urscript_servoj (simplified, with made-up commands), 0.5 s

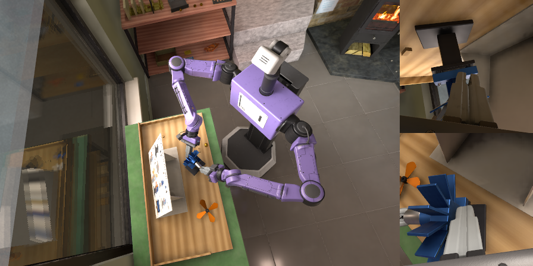R joints 104 52 73 125 42 57 59, 526 -78 144, 60 37 -71, 31 -92 -22, 0. L joints 103 54 67 117 91 23 140, 519 40 131, 36 -74 -57, 91 16 38, 4. Torso joints 748. Base. Camera 634 308 1314, -19 -35 -92, -76 64 -9
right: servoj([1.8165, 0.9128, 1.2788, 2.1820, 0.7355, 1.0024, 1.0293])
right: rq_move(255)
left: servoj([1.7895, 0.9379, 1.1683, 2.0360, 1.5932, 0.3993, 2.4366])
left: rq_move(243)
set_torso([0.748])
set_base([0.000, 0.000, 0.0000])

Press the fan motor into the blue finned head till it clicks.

right: servoj([1.8143, 0.9013, 1.2797, 2.1769, 0.7309, 1.0053, 1.0365])
left: servoj([1.7859, 0.9310, 1.1690, 2.0351, 1.5860, 0.3856, 2.4528])
left: rq_move(255)
set_base([0.000, 0.000, 0.0004])
